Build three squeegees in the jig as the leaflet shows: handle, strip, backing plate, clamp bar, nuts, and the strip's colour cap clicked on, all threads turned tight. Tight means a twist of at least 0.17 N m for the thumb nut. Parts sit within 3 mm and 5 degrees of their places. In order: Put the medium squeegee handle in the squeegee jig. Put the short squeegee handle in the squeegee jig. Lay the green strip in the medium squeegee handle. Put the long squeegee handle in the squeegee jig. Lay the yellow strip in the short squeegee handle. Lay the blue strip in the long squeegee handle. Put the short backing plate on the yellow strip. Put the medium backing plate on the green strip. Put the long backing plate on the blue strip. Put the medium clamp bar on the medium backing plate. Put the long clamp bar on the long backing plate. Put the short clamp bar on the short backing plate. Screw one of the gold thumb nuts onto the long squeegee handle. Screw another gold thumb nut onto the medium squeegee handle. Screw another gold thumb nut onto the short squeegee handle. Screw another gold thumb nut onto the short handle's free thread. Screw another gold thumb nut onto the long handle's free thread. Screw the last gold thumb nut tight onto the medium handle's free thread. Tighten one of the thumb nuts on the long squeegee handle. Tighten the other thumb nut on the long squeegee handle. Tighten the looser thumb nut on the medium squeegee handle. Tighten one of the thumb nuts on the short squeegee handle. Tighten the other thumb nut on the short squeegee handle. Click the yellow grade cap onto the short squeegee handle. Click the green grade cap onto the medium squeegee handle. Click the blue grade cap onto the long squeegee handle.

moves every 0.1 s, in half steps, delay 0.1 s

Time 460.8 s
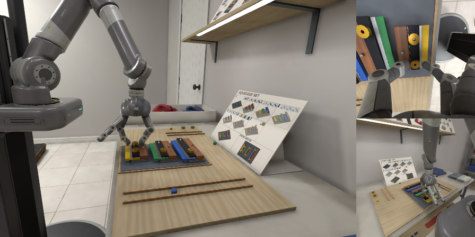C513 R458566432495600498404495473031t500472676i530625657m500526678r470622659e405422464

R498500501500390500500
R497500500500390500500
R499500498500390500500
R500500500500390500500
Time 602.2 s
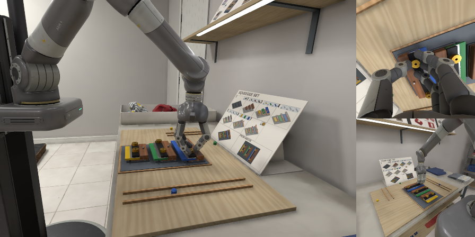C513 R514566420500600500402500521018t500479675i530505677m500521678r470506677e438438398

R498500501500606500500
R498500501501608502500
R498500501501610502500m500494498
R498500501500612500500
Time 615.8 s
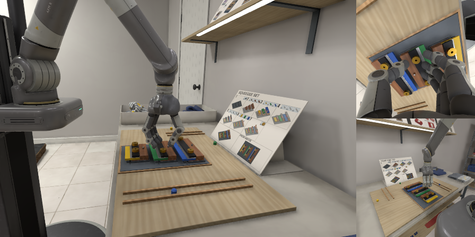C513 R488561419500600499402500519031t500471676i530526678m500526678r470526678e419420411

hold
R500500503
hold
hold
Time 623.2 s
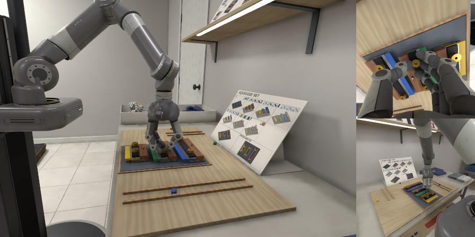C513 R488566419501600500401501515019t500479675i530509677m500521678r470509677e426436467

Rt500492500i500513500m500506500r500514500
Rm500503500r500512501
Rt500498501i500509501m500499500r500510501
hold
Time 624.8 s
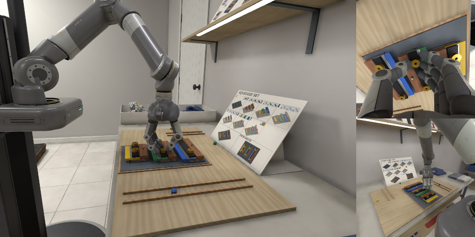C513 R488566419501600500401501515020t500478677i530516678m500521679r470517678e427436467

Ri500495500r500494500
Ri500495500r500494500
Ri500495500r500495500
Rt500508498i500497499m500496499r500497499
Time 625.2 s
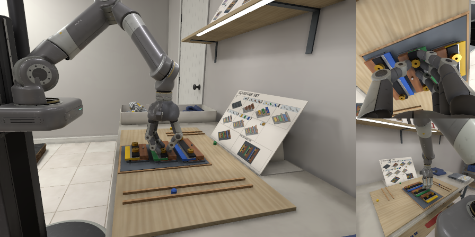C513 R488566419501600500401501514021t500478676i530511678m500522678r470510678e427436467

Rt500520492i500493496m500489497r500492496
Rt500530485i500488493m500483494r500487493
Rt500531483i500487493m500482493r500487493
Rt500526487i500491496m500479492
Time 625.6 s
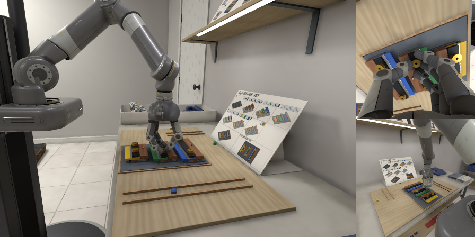C513 R488566419501600500401501514014t500484674i530503675m500522679r470502675e427436467

R496508501i500496499m500482493r500496499
R496508501500512503500t500519490i500498500m500480493
R494508502500534503500t500520489r500499500
R494508502500548500500i500498500
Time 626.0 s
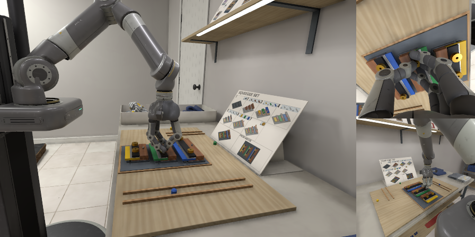C513 R488566418501600500402501518006t500492671i530494671m500521678r470493671e427436467

R494508502501552502500
R494508502501552502500r500499500
R495508504500552503500
R495508504500554503500
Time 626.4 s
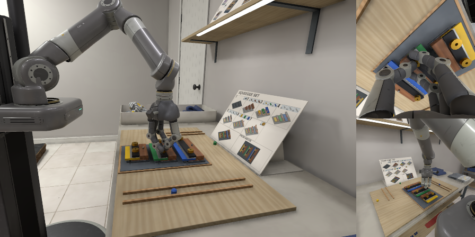C513 R488566418502600500415501552006t500492671i530493671m500521678r470493671e427440473

R495508504501554502500
R494508505501554502500e510554547
R494508505501554502500e511578563
R494508505501542502500e509568550
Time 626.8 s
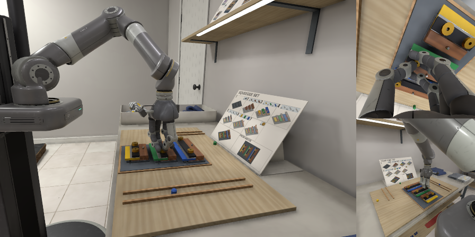C513 R488566418501600500442501581007t500491672i530493671m500521678r470492671e428448481

Rt500521488
R492510503501506504500
hold
hold
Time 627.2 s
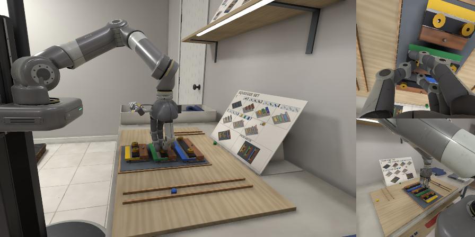C513 R489566418501600500457501590005t500491672i530493671m500519677r470492671e429456487

R492506503501502502500t500518490i500503501m500484495r500503501e500512507
R492504503t500504497i500515504m500493498r500515504e499516513
Rt500487502i500527506m500503500r500526506
Rt500482504i500522505m500508501
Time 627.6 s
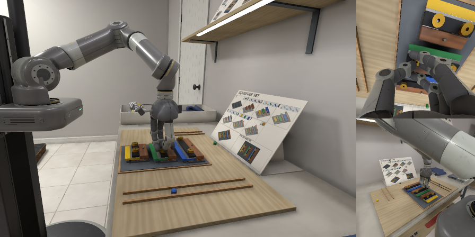C513 R489565418501600500458500591005t500490672i530496672m500518677r470496672e429458488

Rt500480504i500521503m500510501r500521503
Rt500480505m500507501r500513502
R499504498t500485503m500502501r500508501
Rt500497500
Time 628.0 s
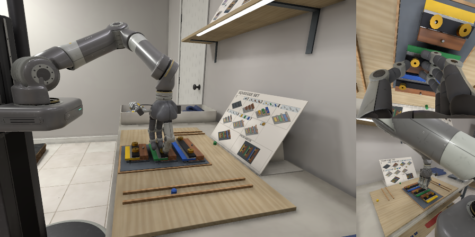C513 R488566419500600500458500591031t500472676i530523678m500526678r470523678e429459489

Rt500503499m500499500
Rt500505499
hold
hold
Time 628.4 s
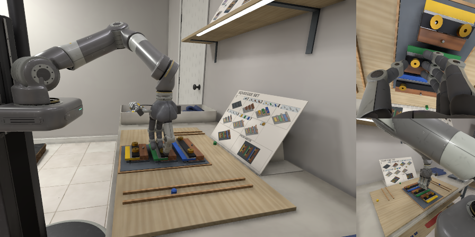C513 R487566419500600500458500591033t500470676i530526678m500526678r470526678e429459489

hold
R500484500500498500500t500501500e496506508
R500470500500490500500e491508514
R496474501500462500500e487482499
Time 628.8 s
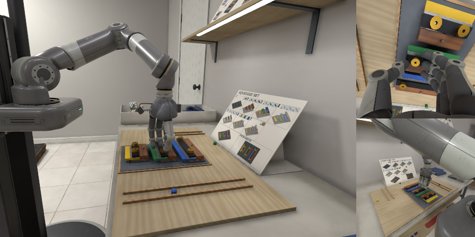C513 R488564419500600500457500590031t500471676i530526678m500526678r470526678e429459490

R490486500500432500500
R488494497500410500500
R486498498500398500500
R488500501500396500500
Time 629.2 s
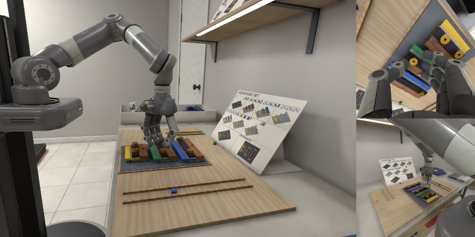C513 R485561418500600500415500553031t500472676i530526678m500526678r470526678e426451486

R487500499500394500500
R487500499500394500500
R489500498499396498500
R487500499500396500500
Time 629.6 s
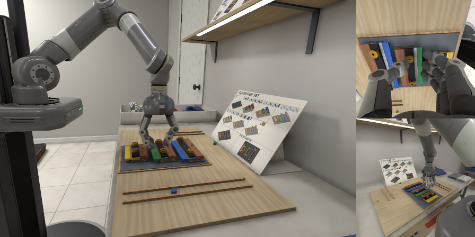C513 R483561418500600500403500474031t500472676i530526678m500526678r470526678e422437474

R486498498500394500500
R486498498500394500500e483454429
R487500499500394500500e483458429
R487500499500396500500e485468439
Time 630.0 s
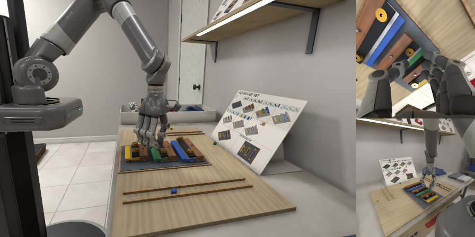C513 R480561418500600501453501412031t500472676i530526678m500526678r470526678e419426460

R487500499500396500500e487476448
R487500499500396500500e488480452
R486498498500394500500e488482457
R486498498500394500500e489484461
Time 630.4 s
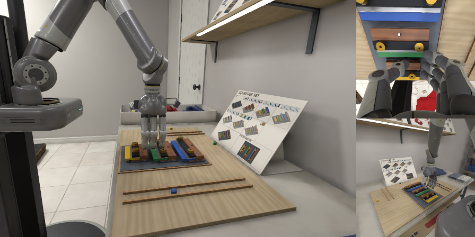C513 R477561418500600500532500405031t500472676i530526678m500526678r470526678e416420447

R487500499501396502500
R487500499501396502500
R487500499500394500500
R487500499500394500500
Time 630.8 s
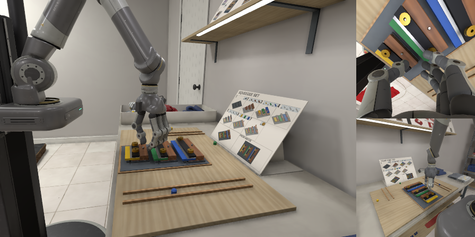C513 R474561418499600500591501459031t500472676i530526678m500526678r470526678e413417439

R487500499500396500500
R487500499500396500500
R486500498500394500500
R486500498501394502500
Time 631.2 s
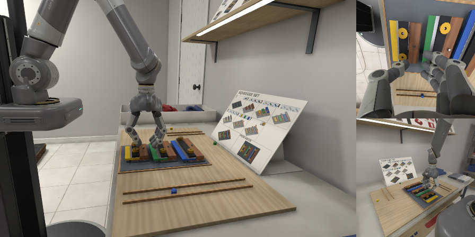C513 R471561417500600500592500539031t500472676i530526678m500526678r470526678e411415432

R487500499500396500500
R487500499500396500500
R487500499500394500500
R487500499500394500500
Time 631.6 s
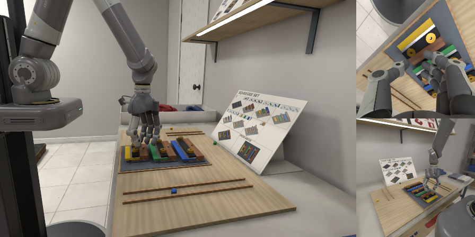C513 R468561417500600500534501594031t500472676i530526678m500526678r470526678e408414427

R487500499500396500500
R487500499500396500500e490496490
R487500499500398500500e490498493
R487500499500398500500
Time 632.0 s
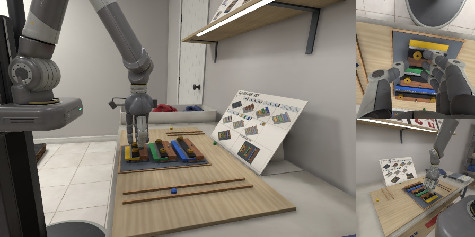C513 R465561417500600500456500590031t500472676i530526678m500526678r470526678e406413423

R489498498500402500500
R492500499500428500500
R494500499500460500500
R496500501500476500500
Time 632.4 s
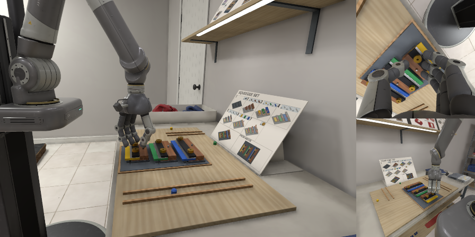C513 R463561417501600500412501547031t500472676i530526678m500526678r470526678e404412421

R496500501500480500500
R497500500500480500500
R499500498500480500500e499500478
R497500500500480500500e497502465
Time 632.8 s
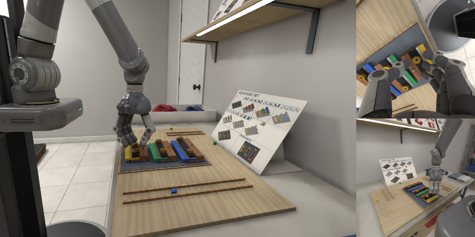C513 R462561417501600500405501531031t500472676i530526678m500526678r470526678e403412420

R496500498500480500500e495502462
R497500500500478500500e496504461
R498500501501478502500e497506458
R498500501501484502500e495504466
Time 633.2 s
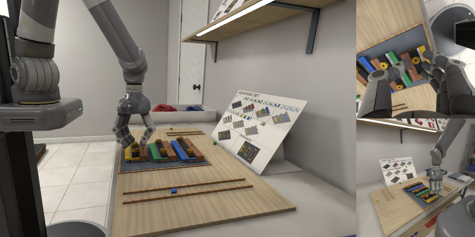C513 R462561417500600500401500515031t500472676i530526678m500526678r470526678e402413412

hold
R500500500500498500500
hold
hold
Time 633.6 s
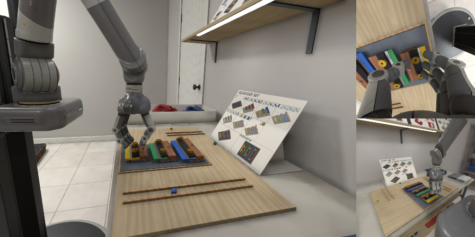C513 R462561417500600500400500509031t500472676i530526678m500526678r470526678e402413408

hold
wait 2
R498512501
R498524501e519510482
R500526500e521512478
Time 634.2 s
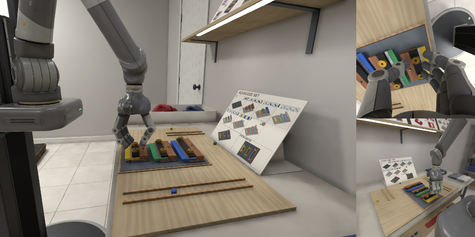C513 R461562417500600500400500510031t500472676i530526678m500526678r470526678e403414407

R499522498e517510483
R498512501e510504490
hold
hold
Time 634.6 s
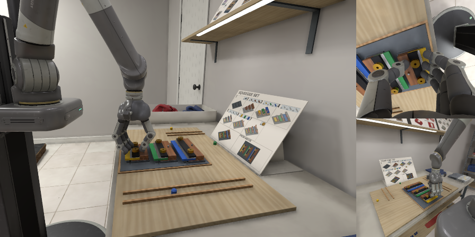C513 R461566417500600500400500510031t500472676i530526678m500526678r470526678e407416403

hold
Rt500505500i500496500m500495500r500495500
hold
Rt500505500i500496500m500495500r500495500
Rt500505500i500496500m500494500r500495500
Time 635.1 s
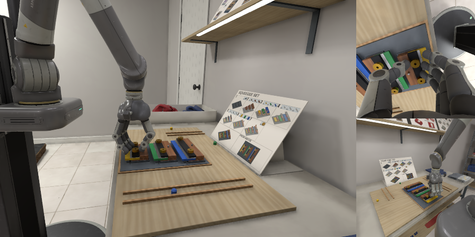C513 R461566417500600500400500510025t500475676i530524678m500523678r470523678e407416403

Rt500501500i500496500m500495500r500495500
Ri500496501m500499500r500495500
Rt500499500i500496501r500495500
Ri500495500r500495500
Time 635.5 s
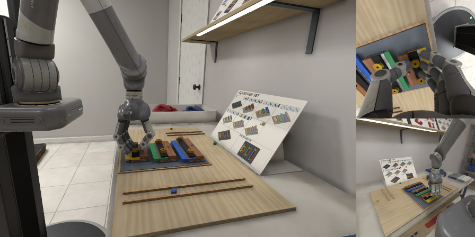C513 R461566417500600500400500510020t500476676i530519678m500520679r470517678e407416404

Ri500494500r500495500
Ri500494500r500495500
Ri500494500r500495500
Ri500494500r500495500
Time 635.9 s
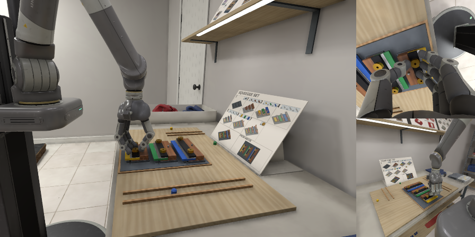C513 R461566417500600500400500510021t500475676i530513679m500520679r470511678e407416404

Rt500503499i500499499m500498499r500499499
Rt500506498i500499499m500496499r500499499
Rt500509497i500499498m500495498r500499498
Ri500498499m500495498
Rm500494498r500498499
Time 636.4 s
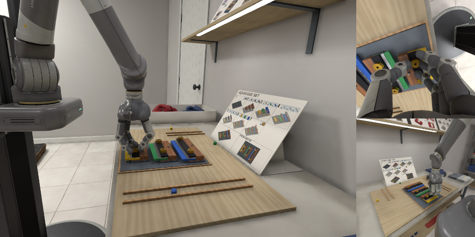C513 R461566417500600500400500510018t500478676i530508677m500520678r470507676e407416404

R499500498r500499500
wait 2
R500500500500546500500
R500500500500592500500
R500500500500608500500
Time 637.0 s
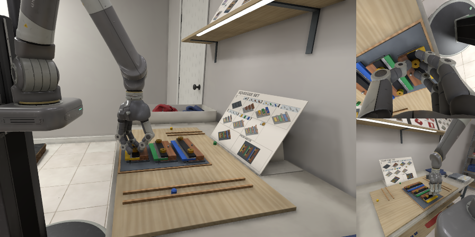C513 R462566417500600500406500533018t500478675i530507677m500520678r470506676e407416404

R500500500500608500500
R498500501500606500500
R498500501500608500500
R497500500500608500500
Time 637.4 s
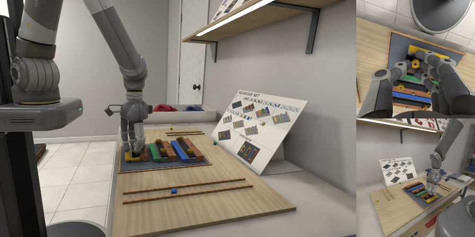C513 R462566417500600500461500592018t500478675i530507677m500520678r470506676e407415410

R498500501500606500500
R498500501501606502500
R500500500501606502500
R498500501498606501500
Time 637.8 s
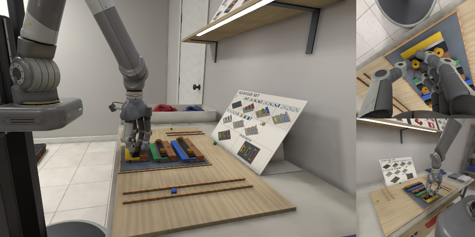C513 R462566417500600500541500591018t500478675i530507677m500520678r470506676e408414415

R498500501498608501500
R500500500500608500500
R500500500500606500500
R500500500500606500500
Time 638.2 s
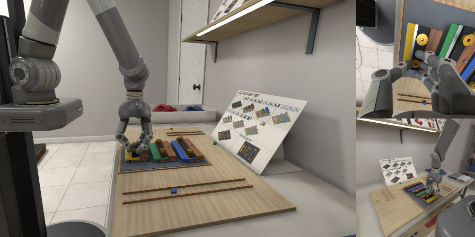C513 R462566417499600500595501531018t500479675i530507677m500520678r470506676e408414420

R501500502500608500500m500492498
R500500500500606500500
R500500500500606500500
R500500500500606500500
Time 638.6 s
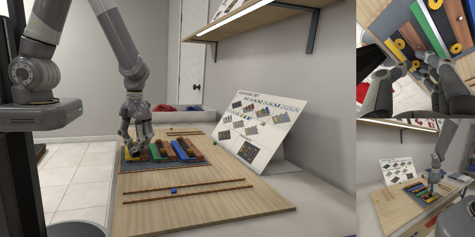C513 R461566417499600500587501451018t500479675i530507677m500520679r470506676e409414424

R500500500500606500500
R500500500500606500500
R500500500500608500500
R500500500500608500500
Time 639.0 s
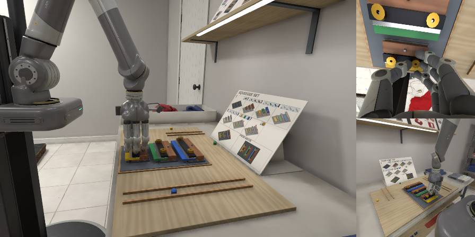C513 R462566417500600501523501403018t500479675i530507677m500520679r470506676e409414428

R500500500500606500500
R500500500500606500500
R500500500500608500500
R498500501498608501500
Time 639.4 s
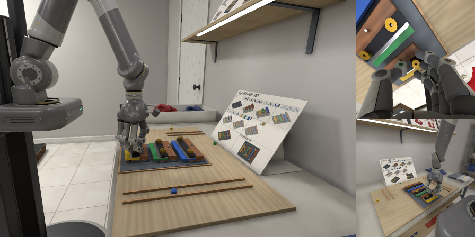C513 R462566417501600501444501417018t500479675i530507677m500520679r470506676e409415433

R498502501500606503500
R500502500500606500500t500505499i500499500m500491497
R500502497500600500500
R499502498500562500500
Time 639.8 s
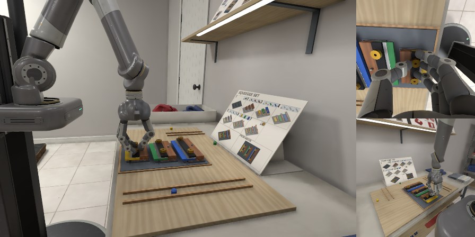C513 R462566417501600501401501485017t500480675i530507677m500520679r470506676e410416440

hold
Rt500503499i500501500
Rt500501500m500493498r500501501
Rm500494498
Rt500501500m500498499r500500499
